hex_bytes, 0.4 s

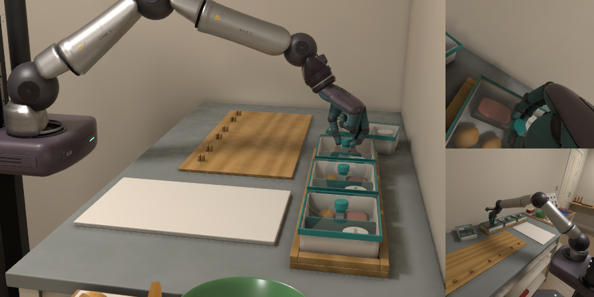R 289 393 1335, 1 100 -1, 93 -1 -36, 17, tips 14 28 124, 24 60 125, 6 61 125, -10 42 58, -22 40 53. Base. Camera 1322, 0 30 96, 100 0 0

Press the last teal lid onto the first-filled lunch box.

7FC7EA897800800800FAB816804807800800800800800800800800800800800800800800800
